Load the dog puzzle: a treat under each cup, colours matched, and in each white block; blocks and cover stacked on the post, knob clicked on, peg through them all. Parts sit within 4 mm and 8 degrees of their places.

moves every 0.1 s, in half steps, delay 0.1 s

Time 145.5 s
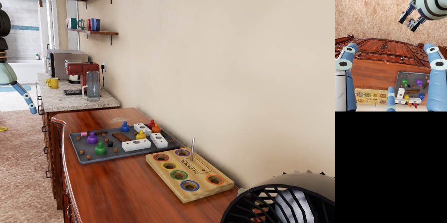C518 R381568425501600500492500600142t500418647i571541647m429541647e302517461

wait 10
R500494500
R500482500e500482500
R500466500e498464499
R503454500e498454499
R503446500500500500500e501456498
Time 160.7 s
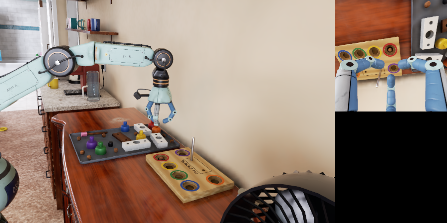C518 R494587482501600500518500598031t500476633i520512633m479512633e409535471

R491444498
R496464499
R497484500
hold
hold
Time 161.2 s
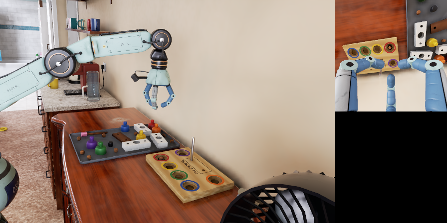C518 R492573482500600500518500598031t500476633i520512633m479512633e410536471

hold
hold
B500497500
B501494500
B502491500
B502489500
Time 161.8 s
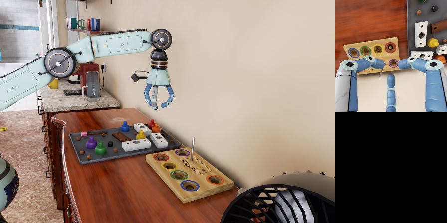C518 R492573481500600500518500598031t500476633i520512633m479512633e410536470

B503486500
B503484500
B504481500
B504478500
B505476500
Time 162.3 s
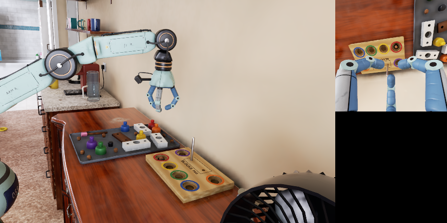C518 R496573473500600500518500598031t500476633i520512633m479512633e414536463

B505474501
B506472501
B506470500
R501500498 B507468500
B507467500
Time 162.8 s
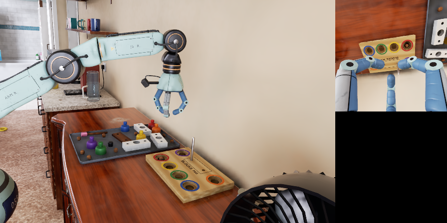C518 R504573459500600500518500598031t500476633i520512633m479512633e421536450

B507465500
B507464500
B507463501
B508462501
B508461500
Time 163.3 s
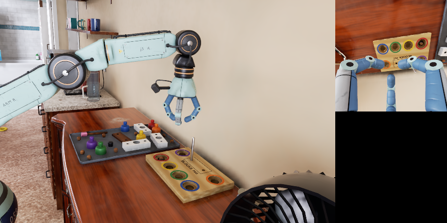C518 R513573441500600500518500598031t500476633i520512633m479512633e430536432

B508461500
B508461500
B508461501
B508461501
B508462500
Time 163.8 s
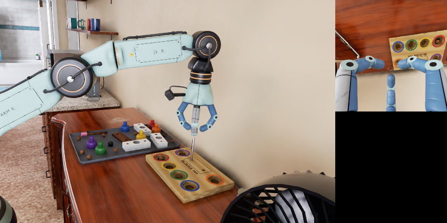C518 R523573422500600500518500598031t500476633i520512633m479512633e440536413

B508463500
B507462500
B507463500
B507465500
B507466501
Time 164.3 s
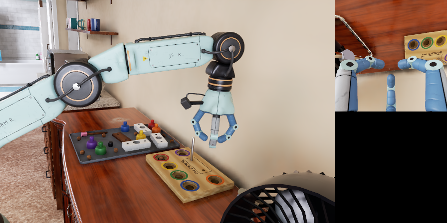C518 R533573403500600500518500598031t500476633i520512633m479512633e450536394

B507468501
B506470500
B506472500
B505474500
B505476500
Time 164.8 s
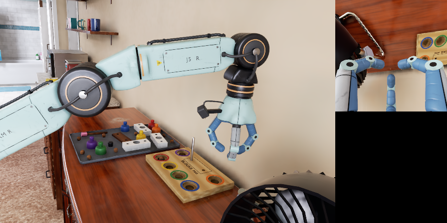C518 R541573388500600500517500598031t500476633i520512633m479512633e458536379

B504478500
B504480501
B504483501
B503486500
B502489500
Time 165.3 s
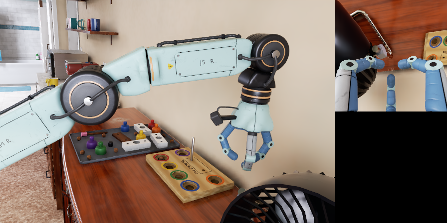C518 R546573379500600500517500598031t500476633i520512633m479512633e464536368

B502492500
B501495500
B500497500
hold
hold
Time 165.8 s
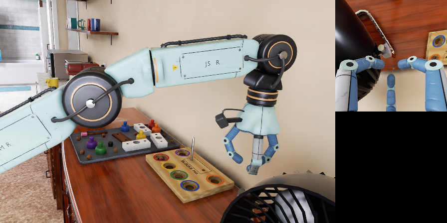C518 R548573376500600500517500598031t500476633i520512633m479512633e466536365

hold
hold
hold
R498498499
R494488501
R488480506
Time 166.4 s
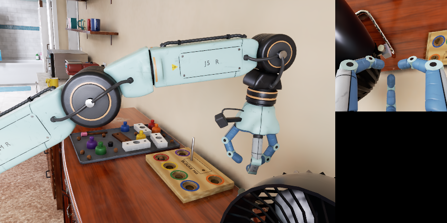C518 R547573376500600500517500598031t500476633i520512633m479512633e465536365

R478484526
R468494549500502500500
R452510571500506500500
R436524585500508500500
R427532590500508500500
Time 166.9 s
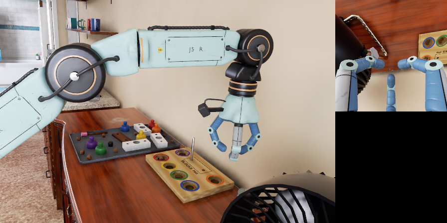C518 R538572388500600500520500598031t500476633i520512633m479512633e457526368

R426534592500510500500
R428536593500510500500
R429536592502510501500
R429536592502512501500
R429534592500514500500
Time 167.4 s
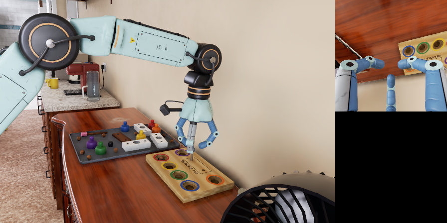C518 R518582413500600500529500596031t500476633i520512633m479512633e441513376

R429534592500514500500
R427536590502514501500
R428536589502514501500
R429536592502514501500
R429536592502514501500
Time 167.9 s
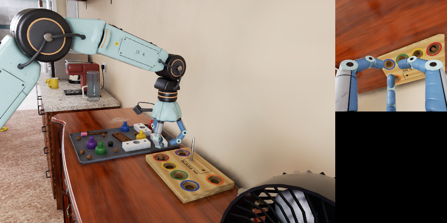C518 R499591438500600500542500591031t500476633i520512633m479512633e433511385

R429536592500514500500
R427536590500514500500
R426536592502514501500
R429536592502512501500
R430536590502512501500
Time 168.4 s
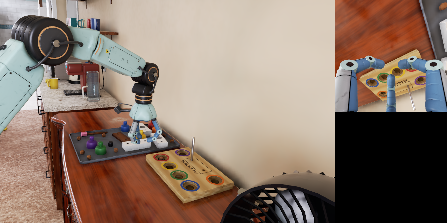C518 R479601463500600499554500584031t500476633i520512633m479512633e429514397

R430536590503512500500
R429538592501510498500
R428536589500510500500
R431536586502508501500
R441534576502506501500
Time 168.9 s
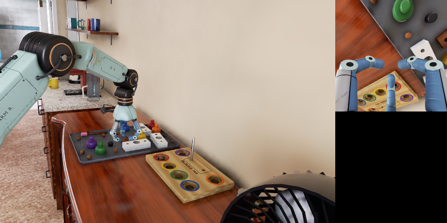C518 R459611488500600499563500578031t500476633i520512633m479512633e424523413

R453532560502506501500
R471528538
R483524522
R494514508
hold
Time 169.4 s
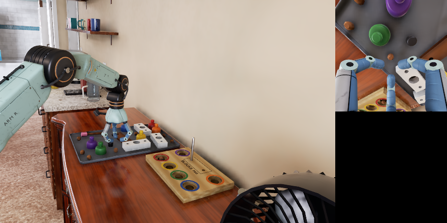C518 R450619501500600500565500576031t500476633i520512633m479512633e420533423

hold
R500498500
hold
hold
R500516500
R498532499
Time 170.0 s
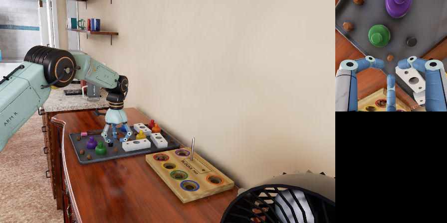C518 R450619501500600500565500576031t500476633i520512633m479512633e420533423

R498540499
R498536499
R500530497
R500524497
R498514499
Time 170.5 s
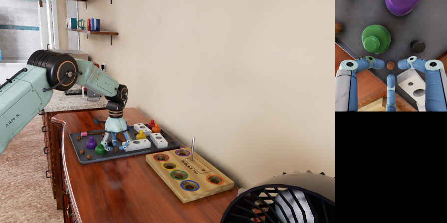C518 R450629500500600500565500576031t500476633i520512633m479512633e421536425

hold
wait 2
Rt500506500i496497500m504497500
hold
Rt500505500i495497500m505497500
Rt500504500i495497500m505498500
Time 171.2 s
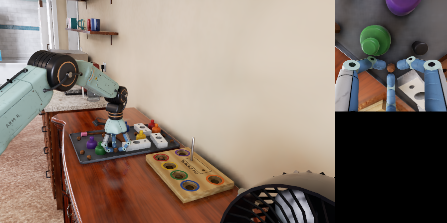C518 R449630500500600500565500576024t500481633i518510633m482510633e421536425

Rt500503500i495498500m505498500
Rt500499499i499500499m501500499
Rt500502498i496498497m504498497
Rt500500499i500499500m500499500
Rt500503499i497498499m503498499
Rt500504498i494497497m506497497
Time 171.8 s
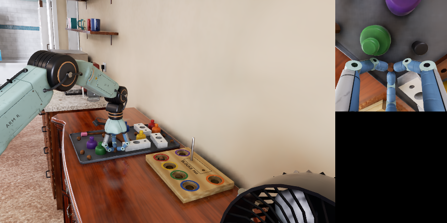C518 R449630500500600500565500576013t500484632i512507631m488507631e421536425

Ri494496496m506496496
hold
Rt500505497i494496496m506496496
Ri493496495m507496495
Rt500506496i493495495m507495495
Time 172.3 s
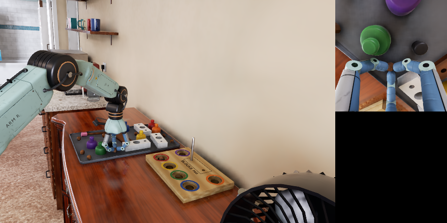C518 R449630500500600500565500576012t500485632i511507632m489507632e421536425

hold
hold
hold
R502494501
R503482500
R514470491
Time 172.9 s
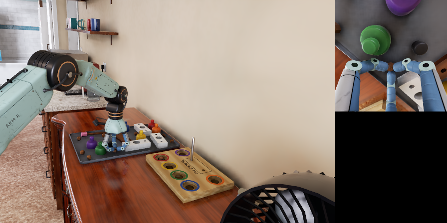C518 R449630500500600500565500576012t500485632i511507632m489507632e421536425

R537464480501498498500
R565468466501494498500
R589480452500488497500
R602490444501484496500
R606492442501480496500
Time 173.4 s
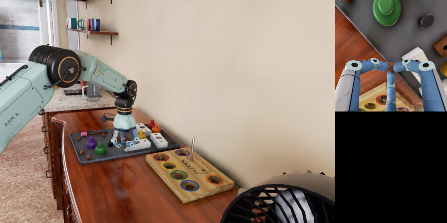C518 R463622493501600501561499579012t500485632i511507632m489507632e426532419

R606494442502478494500
R609494442502476494500
R609494442502476494500
R609496442502474494500
R608496443502474491500
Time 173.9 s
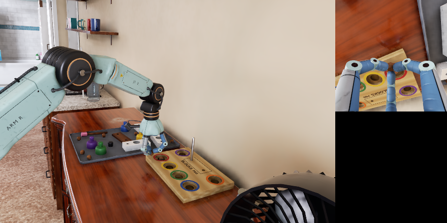C518 R492620477505600503543495590012t500485632i511507632m489507632e438532411

R605494444502474491500
R606494442500474493500
R607494440500476493500
R606494442500478493500
R605496444500480493500
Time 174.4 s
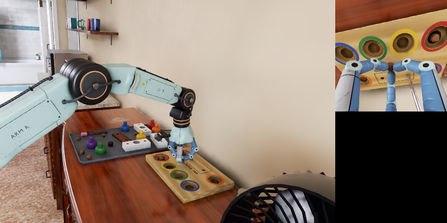C518 R522618461510599507519491598012t500485632i511507632m489507632e451538403

R596498449500484493500
R582502457499488494500
R562506467500492497500
R538514479
R520514490500500497500
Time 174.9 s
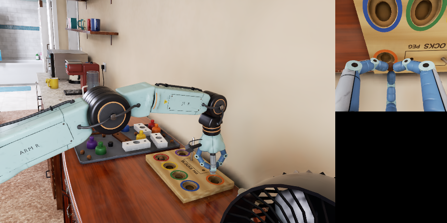C518 R546618448513599508505491599012t500485632i511507632m489507632e463555398

hold
hold
hold
hold
R500518500i494494495m506494495
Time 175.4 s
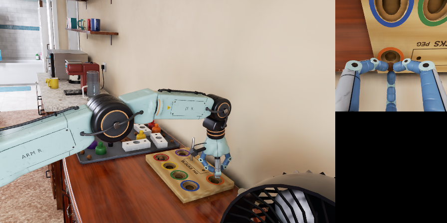C518 R549620447515599508505491599012t500485632i511507632m489507632e465558398

R498534499
R498534499
R500524500
R500514500
hold
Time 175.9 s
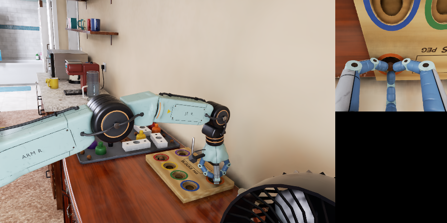C518 R548626447515599508505491599012t500484632i511506632m489506632e465559398

hold
Rt500505497i495496497m504496497
Rt500502499i498499499m502499499
Rt500499500i501501500m499501500
Rt500496500i503502500m497502500
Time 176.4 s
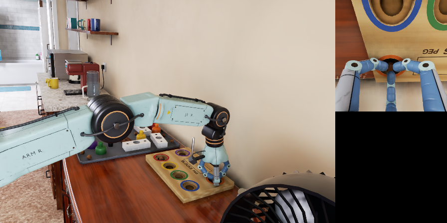C518 R548627447515599508505491599012t500484632i511507632m489507632e465559398

Rt500494500i505503500m495503500
Ri506504500m494503500
Ri505503501m495503501
hold
Rt500499501
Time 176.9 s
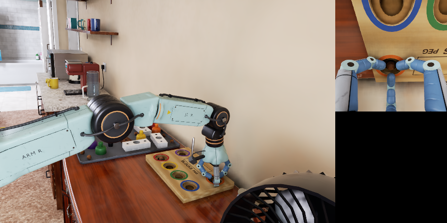C518 R548627447515599508505491599025t500479632i517510632m482510632e465559398

R500498500i502501501
R500496500
R500494500
R500492500
hold
hold
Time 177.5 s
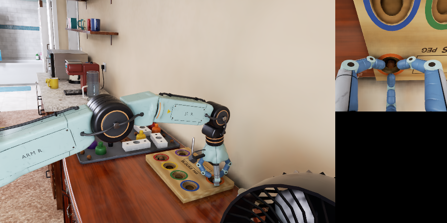C518 R548626447515599508505491599028t500478633i519511633m481511632e465558398

hold
R497488500t500498500i502501500m498501500
R493476502
R470470510
R442472517500502503500
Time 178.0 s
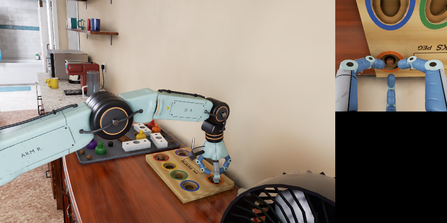C518 R547622447515599508505491599031t500476633i521512633m480512633e464556398

R414478525500508503500
R393488530500512503500
R383492532499512504500
R380496533498514506500
R383498532500516507500
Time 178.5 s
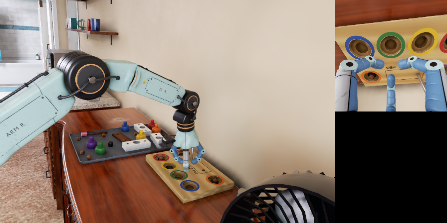C518 R520618455513599507514491599032t500476633i521512633m480512633e450533399

R383496532500518507500
R382496531498520509500
R383496532497520508500
R382496534497520508500
R385496534498520509500
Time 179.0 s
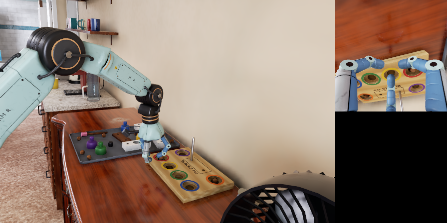C518 R488617464509600504532493594032t500476633i521512633m480512633e434520401

R382496534500520507500
R383496532498518506500
R382496534498518506500
R384498535498516506500
R385498534498516506500
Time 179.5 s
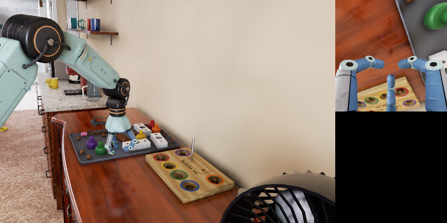C518 R455617473504600502549496587032t500476633i521512633m480512633e421514403

R387498530498514506500
R402500527499510504500
R418504523499508504500
R446510515
R471516508
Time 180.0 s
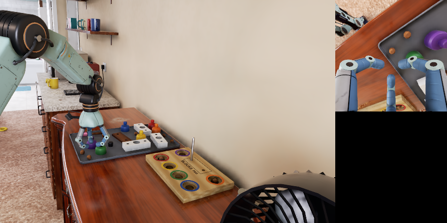C518 R428617480501600500558500582032t500476633i521512633m480512633e410512407

R489512504
hold
R500500500
hold
R500502500
R500516500
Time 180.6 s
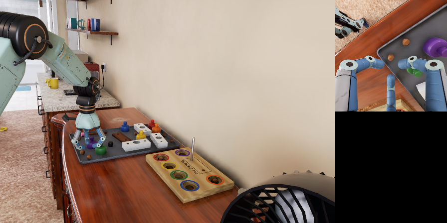C518 R426619481500600500558500582032t500476633i521512633m480512633e409513408

R500532500
R500540500
R500542497
R500534497
R500526500
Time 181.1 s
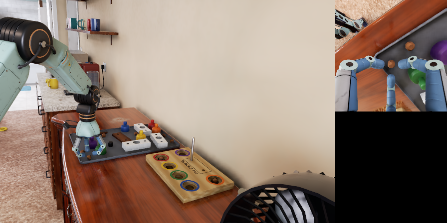C518 R426628481500600500558500582032t500476633i521512633m480512633e410516412

R500514500
hold
hold
Rt500506500i495497500m504497500
hold
Rt500505500i495497500m504498500
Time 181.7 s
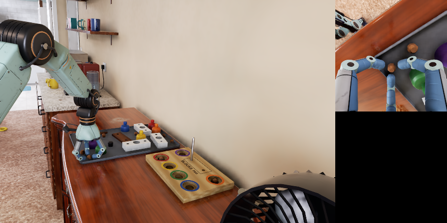C518 R426631481500600500558500582027t500479633i519511633m481511633e410517413

Rt500504500i495497500m505498500
Ri496497500m504498500
Rt500504500m504498500
Rt500501498i497498497m503498498
Rt500502498i495497497m504497497
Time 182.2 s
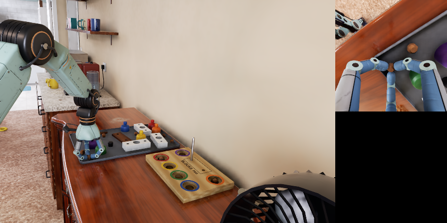C518 R426630481500600500558500582014t500485633i513507633m487508633e410517413

R500498500
R500490500t500503499
R504478498i496498498m504498498
R523468490t500504498i495497497m505498498
R546466479m506497497
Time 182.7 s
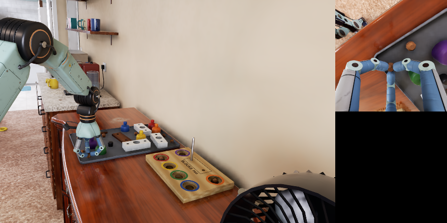C518 R427627480500600500558500582012t500485632i511506632m488507632e410516412

R572474467t500505497i494496496m506496496
R595484456i493496495m507496495
R607490450i494496496m506496496
R610492450t500504497m505497496
R610494450t500503498i495497497
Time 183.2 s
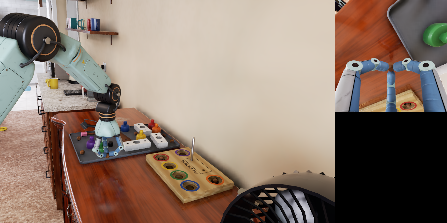C518 R450622470500600501558500582012t500485632i512506632m488507632e418513404

R608494449m504497497
R610494447i496497497
R608496449
R609496452
R610494450
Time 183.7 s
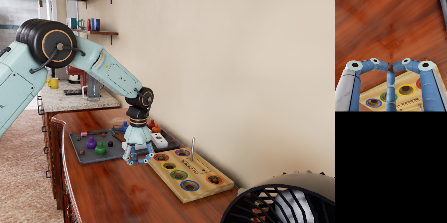C518 R480620456500600500558500582012t500485632i512506632m488507632e430516398

R608494449
R610494450
R609496452
R603496452
R590498457
